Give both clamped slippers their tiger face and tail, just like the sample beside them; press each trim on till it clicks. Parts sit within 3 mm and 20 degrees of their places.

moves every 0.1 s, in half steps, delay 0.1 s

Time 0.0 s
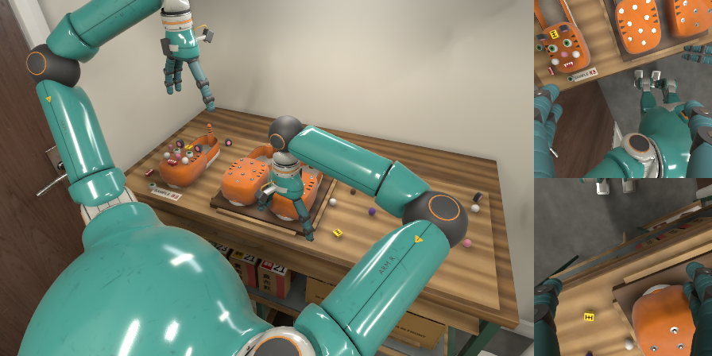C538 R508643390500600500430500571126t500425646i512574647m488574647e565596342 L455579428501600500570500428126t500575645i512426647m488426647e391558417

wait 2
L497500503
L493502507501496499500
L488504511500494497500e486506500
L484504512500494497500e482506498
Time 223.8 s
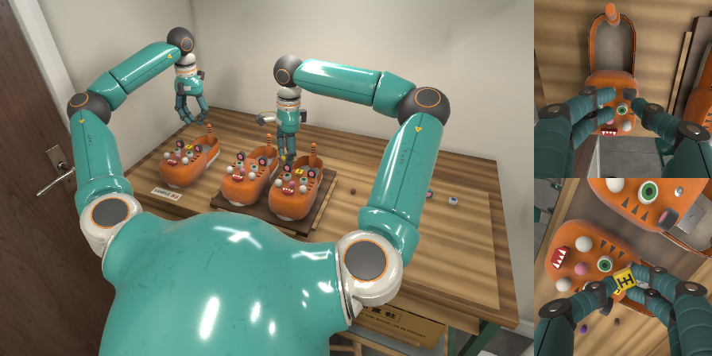C538 R516629434499600501470499595010t500486645i512516647m488510645e582577391 L442622480500600500591500459016t500517646i512484647m488484646e393588429

R586506448499436499500
R580520454499438499500
R576538458499444499500
R564558463499452499500
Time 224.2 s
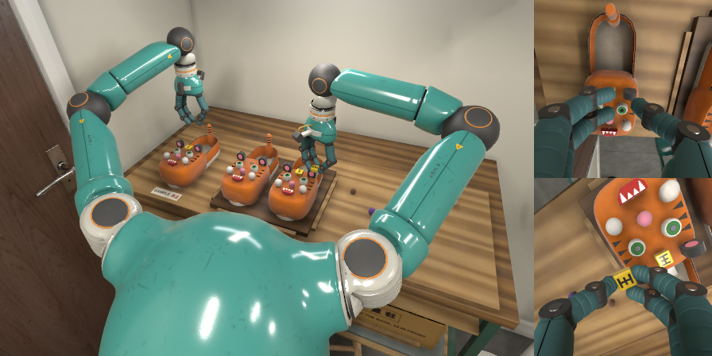C538 R534632423500600501430499571010t500486645i512516647m488510645e598583379 L442622480500600500591500459016t500517646i512484647m488484646e393588429

R552574470499462499500e545532457
R540586478500470500500e533530465
R533588482500474500500
R526576484499480499500
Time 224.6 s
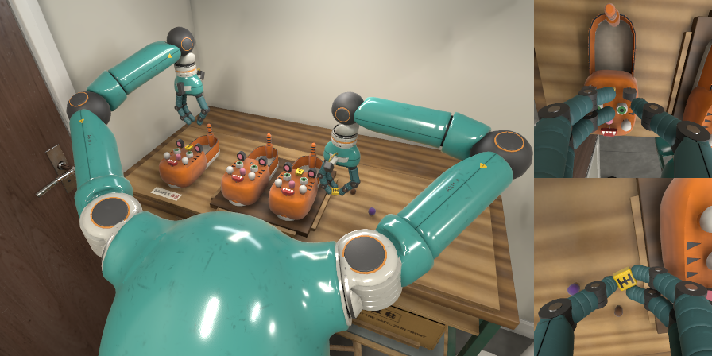C538 R546649417500600500413500550010t500486645i512516647m488510645e607591371 L442622480500600500591500459016t500517646i512484647m488484646e393589429

R519558488499486499500
R510540493500492500500
R504526499
R500516500
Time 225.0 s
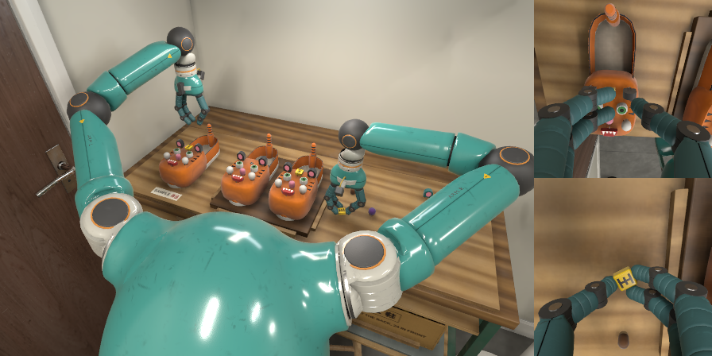C538 R549661415500600500409500541010t500486645i512516647m488510645e609595370 L442622480500600500591500459016t500517646i512484647m488484646e393589429

R499510501
R499506501
R500506500t500507497i500488495m500501500
Rt500502499i500496499m500501500
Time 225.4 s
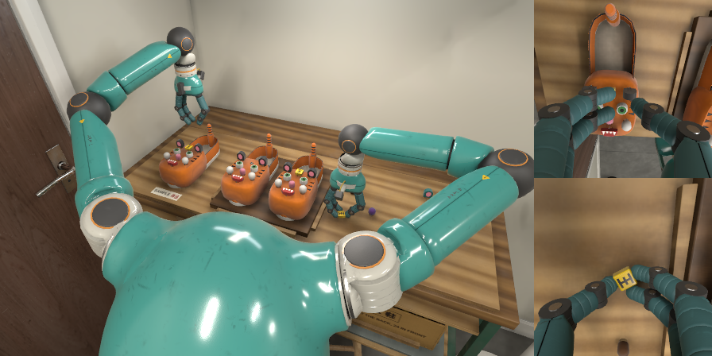C538 R549663415500600500409500541010t500486645i512516647m488510645e609596370 L442622480500600500591500459016t500517646i512484647m488484646e393589429

R500504500t500499500i500501500
Rt500498500i500502500m500502500
Rt500497500i500504500m500503500
Rt500496500i500505500m500505500
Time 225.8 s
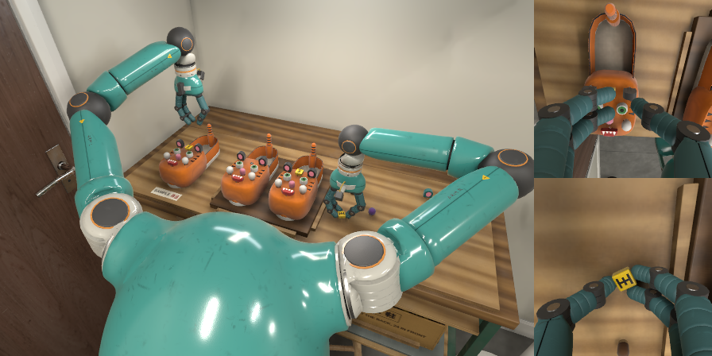C538 R549663415500600500409500541013t500484645i512517646m488512645e609596370 L442622480500600500591500459016t500517646i512484647m488484646e393589429

Rt500492500i500509501m500509501
Rt500491500i500509500m500509501
Rt500491500i500509500m500507501
Rt500493501i500508501
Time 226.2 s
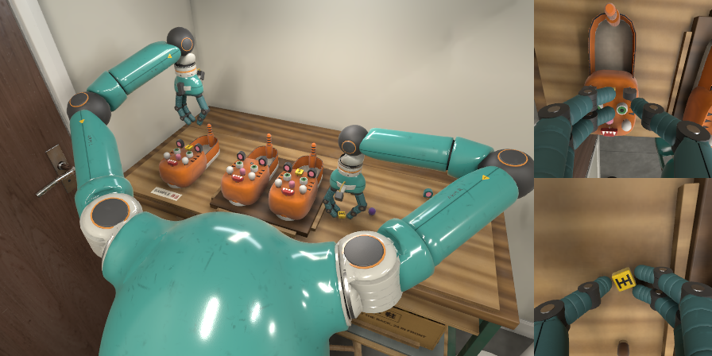C538 R549663415500600500409500541028t500476645i512522646m488520646e609596370 L442622480500600500591500459016t500517646i512484647m488484646e393589429

Rm500502501
Rt500499500i500501500m500501500
Rt500506499i500496500m500497500
Rt500511497i500492498m500493498
Rt500512497i500491498m500492498
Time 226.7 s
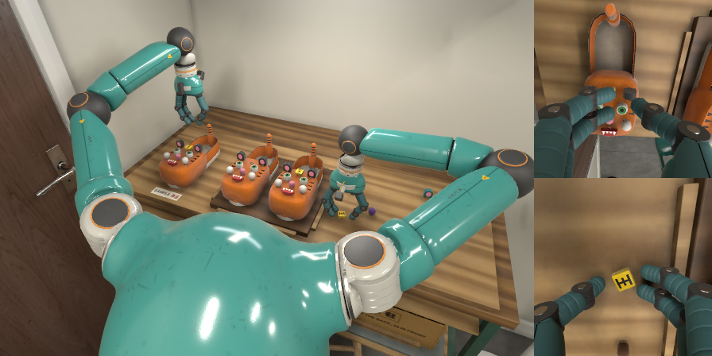C538 R549663415500600500409500541031t500475645i512525646m488521646e609596370 L442622480500600500591500459016t500517646i512484647m488484646e393589429

R500502500500498500500t500509498i500492499m500495499
R499498499500486500500t500494503i500503502m500506502
R499496499500474500500t500492503m500508502
R499496499500470500500t500491503i500506502
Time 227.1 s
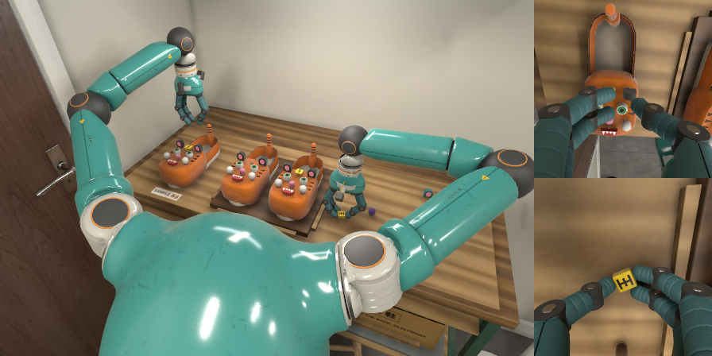C538 R549663415500600500406500535020t500481644i512519646m488518646e609596370 L442622480500600500591500459016t500517646i512484647m488484646e393589429

R499498499500470500500t500496500i500503500
R497498497500468500500t500499500i500501500
R497500497500470500500
R499500499500482500500
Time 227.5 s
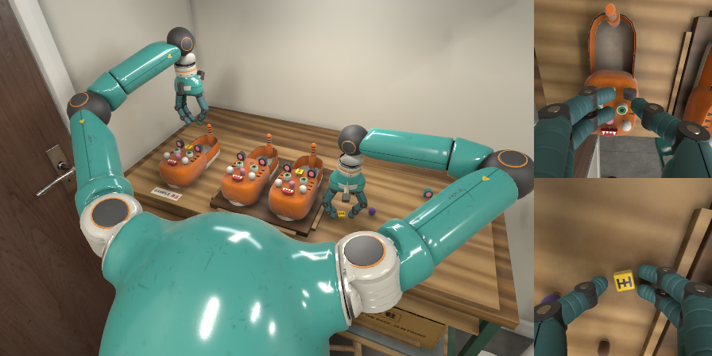C538 R548663415500600500401500512031t500475645i512523647m488523646e609597370 L442622480500600500591500459016t500517646i512484647m488484646e393589429

hold
hold
Rt500504500i500496500m500496500
Rt500505500i500495500m500495500
Rt500505500i500495500
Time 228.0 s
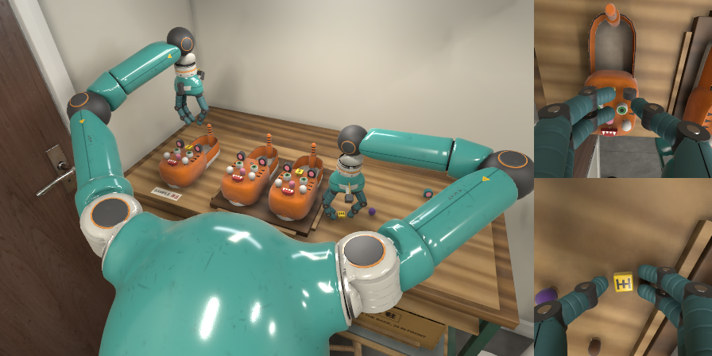C538 R548663414500600500400500507028t500477645i512522647m488522647e609597370 L442622480500600500591500459016t500517646i512484647m488484646e393589429

Rt500505500i500495500m500495500
Rt500505500i500495500m500495500
Rt500505500i500495500m500495500
Rt500500499i500498500m500499500
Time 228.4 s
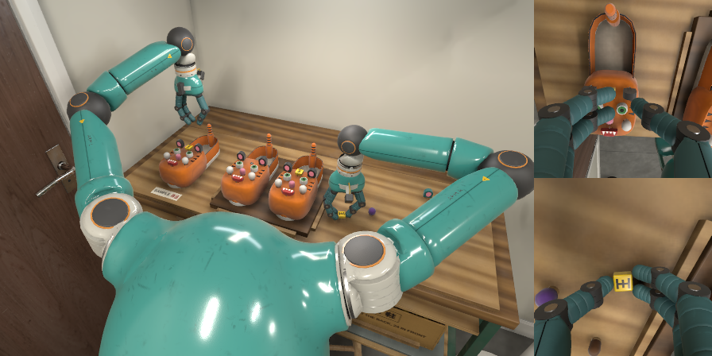C538 R548663414500600500400500507017t500482646i512517647m488517647e609597370 L442622480500600500591500459016t500517646i512484647m488484646e393589429

Rt500505498i500497499m500497499
Rt500509496i500494497m500494497
Rt500513495i500491496m500491496
hold
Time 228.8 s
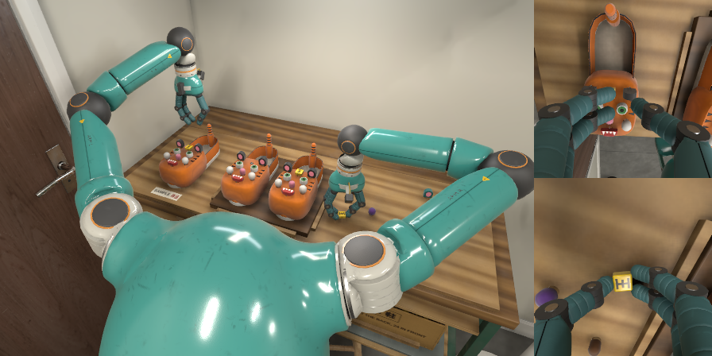C538 R548663414500600500400500507016t500483645i512516646m488516646e609597370 L442622480500600500591500459016t500517646i512484647m488484646e393589429

hold
hold
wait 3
R494470503500504500500e496484501
R487438507500512500500e489470505
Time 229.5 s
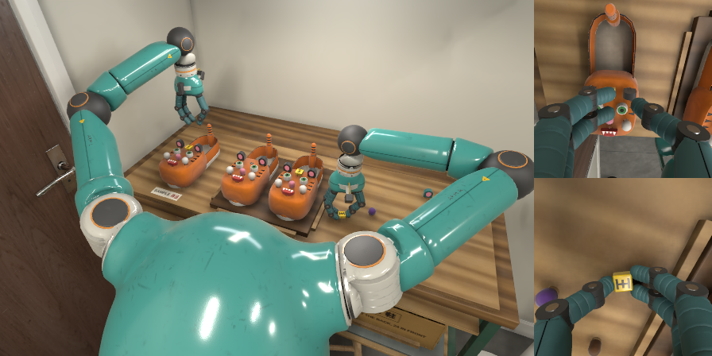C538 R548662414500600500400500507015t500484645i512515646m488515646e609596370 L442622480500600500591500459016t500517646i512484647m488484646e393588429

R476416515500522500500e477458516
R464408520500532500500
R454402527500542500500
R446410530499548501500
